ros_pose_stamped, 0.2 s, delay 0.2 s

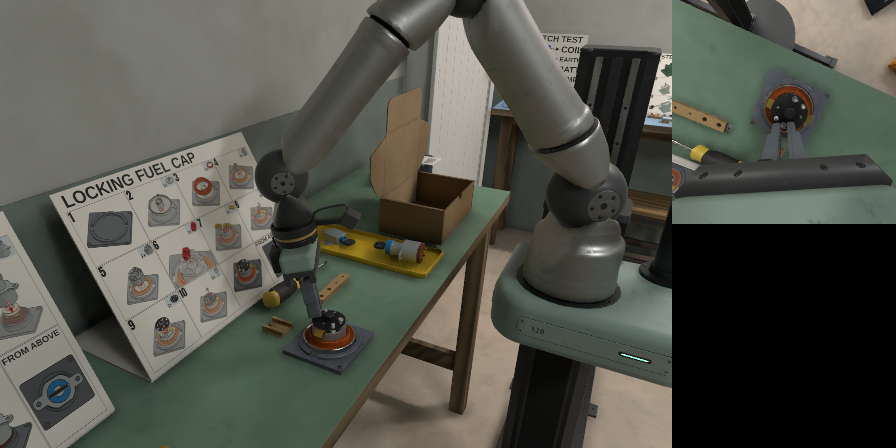R 305 -342 865, -9 18 -98, 88 47 0, 8. Base. Camera 915 37 1327, -80 -44 -40, -49 87 1
pose: {position: {x: 0.3046, y: -0.3419, z: 0.8651}, orientation: {x: -0.512, y: -0.853, z: -0.052, w: 0.086}}
gripper: {position: 0.0085}
base: {forward: 0.0000, left: 0.0000, turn_left: 0.000}

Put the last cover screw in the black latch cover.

pose: {position: {x: 0.3060, y: -0.3413, z: 0.8627}, orientation: {x: -0.510, y: -0.850, z: -0.069, w: 0.116}}
gripper: {position: 0.0080}
base: {forward: 0.0001, left: 0.0000, turn_left: 0.000}
